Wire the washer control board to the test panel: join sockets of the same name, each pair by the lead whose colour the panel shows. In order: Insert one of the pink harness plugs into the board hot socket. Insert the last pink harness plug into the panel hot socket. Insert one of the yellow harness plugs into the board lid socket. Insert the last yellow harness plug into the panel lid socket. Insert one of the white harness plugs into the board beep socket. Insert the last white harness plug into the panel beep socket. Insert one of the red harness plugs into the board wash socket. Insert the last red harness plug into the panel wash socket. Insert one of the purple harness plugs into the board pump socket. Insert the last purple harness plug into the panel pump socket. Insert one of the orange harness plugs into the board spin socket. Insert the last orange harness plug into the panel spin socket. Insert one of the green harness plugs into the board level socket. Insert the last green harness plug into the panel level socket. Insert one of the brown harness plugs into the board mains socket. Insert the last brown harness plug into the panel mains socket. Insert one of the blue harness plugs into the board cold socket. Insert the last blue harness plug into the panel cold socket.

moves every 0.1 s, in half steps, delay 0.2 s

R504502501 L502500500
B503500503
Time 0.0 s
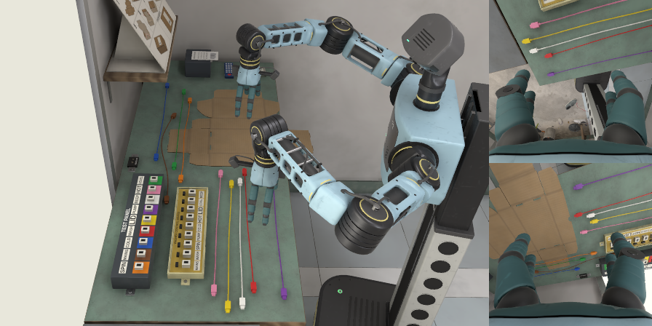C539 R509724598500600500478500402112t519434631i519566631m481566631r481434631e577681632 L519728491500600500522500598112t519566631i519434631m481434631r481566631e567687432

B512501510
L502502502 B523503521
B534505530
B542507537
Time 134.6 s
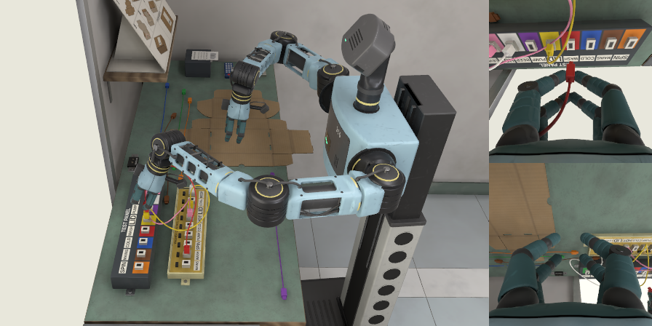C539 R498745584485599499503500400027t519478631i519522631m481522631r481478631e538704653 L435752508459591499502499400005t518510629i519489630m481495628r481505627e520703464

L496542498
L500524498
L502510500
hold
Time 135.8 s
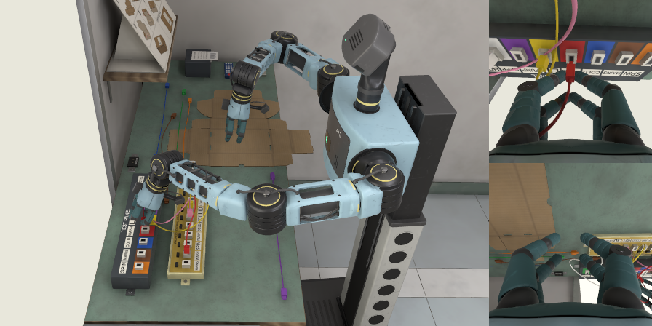C539 R499745583485599499503499400027t519478631i519522631m481522631r481478631e538704653 L434765508457590502504503400005t518510629i519489630m481495628r481505627e521710464

L502520500
L502520498
L502522498
L500524496
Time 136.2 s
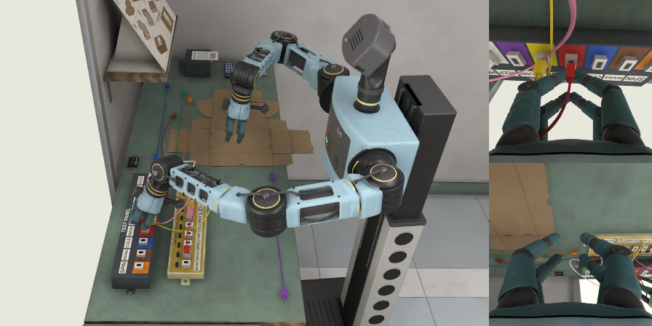C539 R499745584485599499503499400027t519478631i519522631m481522631r481478631e538704653 L434767508457590502504504400005t518510629i519489630m481495628r481505627e521711464

L500522496
hold
hold
hold
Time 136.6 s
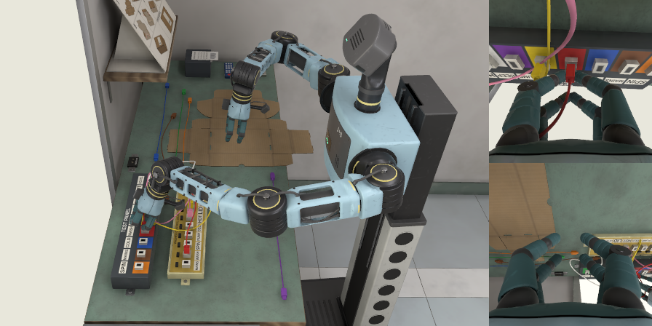C539 R499745584485599499503499400027t519478631i519522631m481522631r481478631e538704653 L434769508457590502504504400005t518510629i519489630m481495628r481505627e521712464

L500522496
L500532496
L500534496
L500530496
L500520496
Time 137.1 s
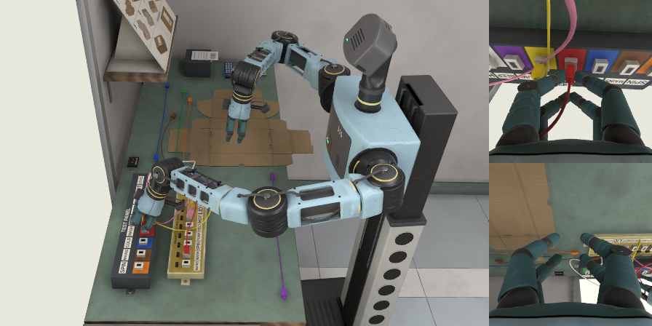C539 R499745584485599499503499400027t519478631i519522631m481522631r481478631e538704653 L434769508457590502504504400004t518510629i519489630m481495628r481505627e521713465

L500508498
L500506498
hold
hold
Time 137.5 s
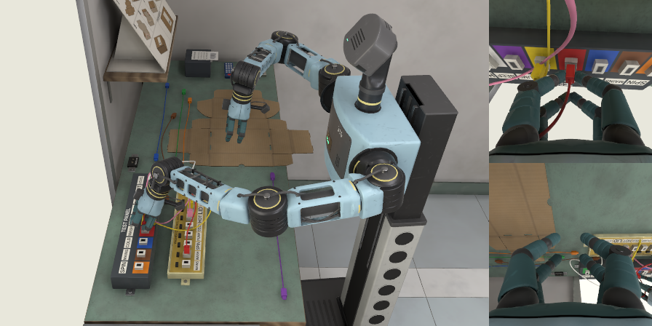C539 R499745584485599499503499400027t519478631i519522631m481522631r481478631e538704652 L434769508458590502504504400005t518510629i519489630m481495628r481505627e521712465

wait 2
L500508496i500542465m500535470r500465470
Lt501479488i500534476m500527481r500474481
L502504496t501495498i500513494m500506497r500494497e498490500
L508494496t500507502i500495501m500489503r500511503
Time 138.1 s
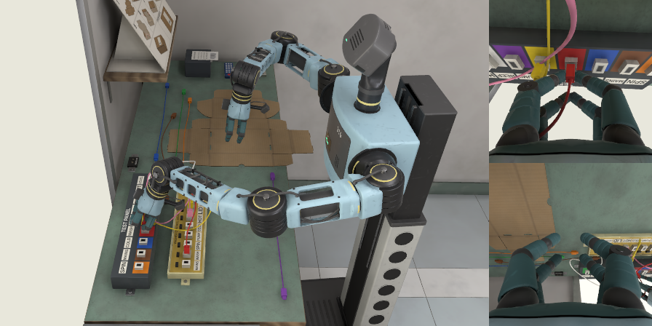C539 R499745584485599499503499400027t519478631i519522631m481522631r481478631e538704653 L434769508457590502504504400005t518510629i519489630m481495628r481505627e521712464

L516474496t500508502i500493501m500487503r500513503
L528448496t500510502i500490501m500487503r500513503
L542418496t500508501i500489501m500489502r500511502
L554398496i500489500
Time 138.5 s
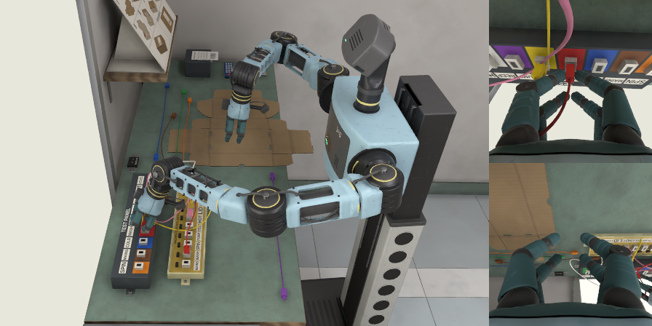C539 R498745584485599499503499400027t519478631i519522631m481522631r481478631e538704653 L435767507457590502504504400015t518516631i519485631m481487630r481514630e521710461

L564388496t500502500i500496500m500496500
L570386496i500501500
L584402496
L594426498e524460448
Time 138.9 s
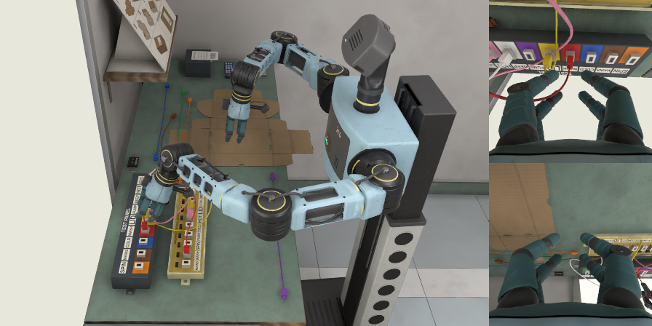C539 R499745584485599499503499400027t519478631i519522631m481522631r481478631e538704653 L443751507456590502504504400031t518523631i519475631m481479631r481522631e523703453

L590454498
L576476498
L550492498
hold
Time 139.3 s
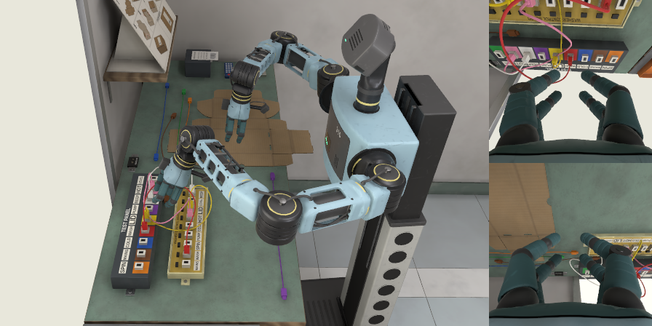C539 R499745584485599499503499400027t519478631i519522631m481522631r481478631e538704653 L456740507456590502504504400029t518523631i519478631m481478631r481522631e527698445

hold
hold
hold
L504500500
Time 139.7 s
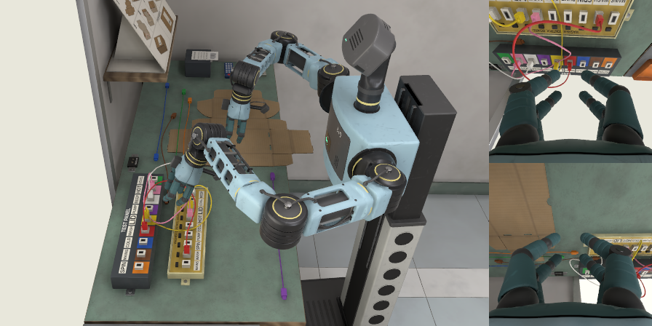C539 R498745584485599499503499400027t519478631i519522631m481522631r481478631e538704653 L460739507457590502504504400029t518523631i519478631m481478631r481522631e528698443

R502492500e498490498 L504492500e500490500
R502476500e498474498 L504476500e500474500
R502456500e498454498 L502456498e500452500
R502440498e496440498 L502440498e500438502
R502432498e494440496 L502432498e500438502
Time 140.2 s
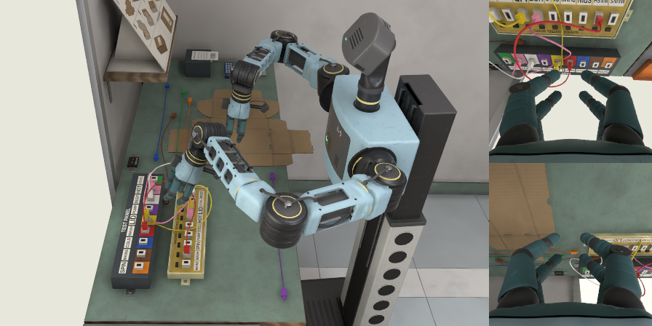C539 R498743584485599499503499400027t519478631i519522631m481522631r481478631e538701653 L460737507457590502504504400029t518523631i519478631m481478631r481522631e528694443

R502440498e496446498 L504440498e500444502
R502450498e496452498 L502450498e500454500
R502456500e498452498 L502454498e500450500
R502462500e500452500 L502462500e498452500
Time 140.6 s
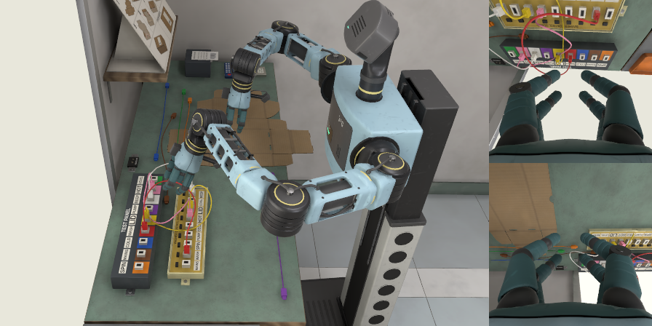C539 R498733584485599499503499400027t519478631i519522631m481522631r481478631e538692652 L461727507457590502504504400029t518523631i519478631m481478631r481522631e528685444

hold
hold
R504498498
L502500498
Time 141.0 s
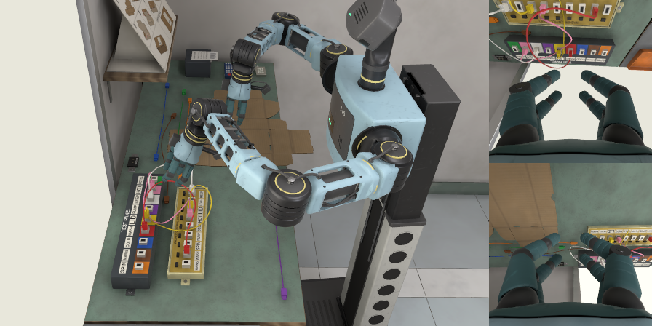C539 R498727584485599499503500400027t519478631i519522631m481522631r481478631e538686653 L460721507457590502504504400029t518523631i519478631m481478631r481522631e528679443

hold
hold
L506500496
L518500490502494498500
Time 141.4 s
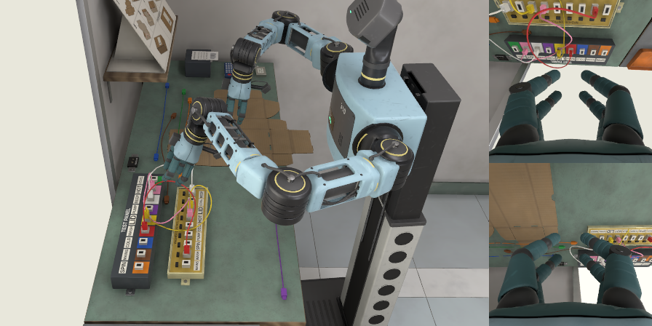C539 R498727584485599499503499400027t519478631i519522631m481522631r481478631e538686653 L460721507457590502504504400029t518523631i519478631m481478631r481522631e528679443

L538500478504486496500
L570500458508470492500
L602500440510458488500
L628502424512446484500
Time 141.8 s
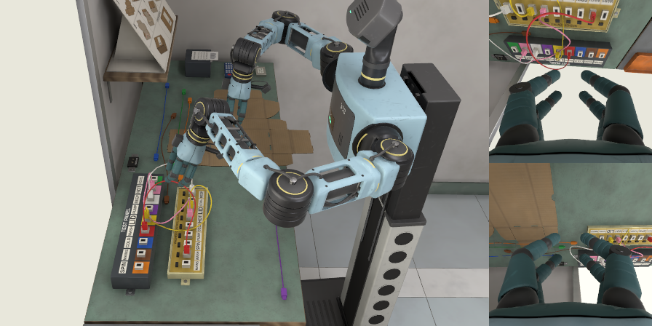C539 R498727584485599499503499400027t519478631i519522631m481522631r481478631e538686653 L465721504458591501510505401029t518523631i519478631m481478631r481522631e530680440

L642502416514440482500
L650502412514436482500e580498420
L652504410512436482500
L646516414510434482500
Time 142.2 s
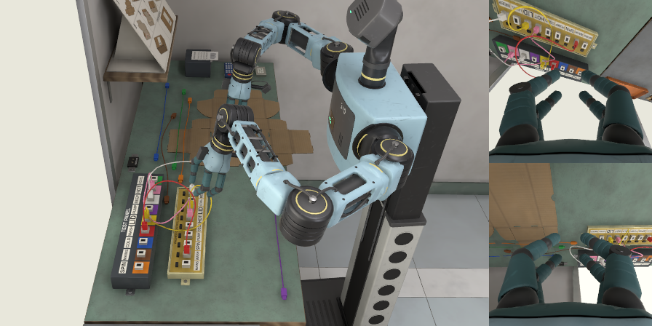C539 R499727583485599499503499400027t519478631i519522631m481522631r481478631e538686653 L486721492466594497540511409029t518523631i519478631m481478631r481522631e540680427

L638536422508434482500
L622570432506432482500
L604600442506432484500
L582626450504432486500
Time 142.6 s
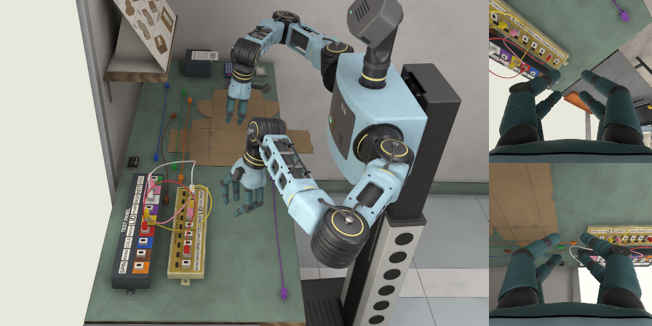C539 R499727583485599499503499400027t519478631i519522631m481522631r481478631e538686653 L507725479476597492570511429029t518523631i519478631m481478631r481522631e555682416

L566640454502432486500
L562646456500432488500
L568648456498432488500e538538490
L580642456496434490500e540530490
